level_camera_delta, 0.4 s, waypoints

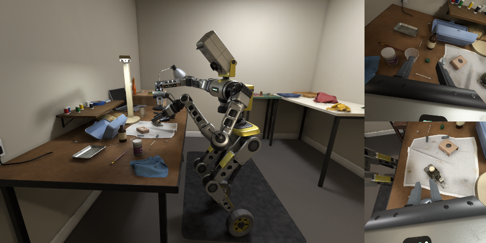R -185 264 1443, 13 69 -71, -98 0 -18, 22. L -157 264 970, -86 51 4, 5 0 100, 57. Base. Camera 424, 0 28 96, 100 0 0

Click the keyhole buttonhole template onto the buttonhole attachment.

R500500500 L494610622499498482500 B500500500
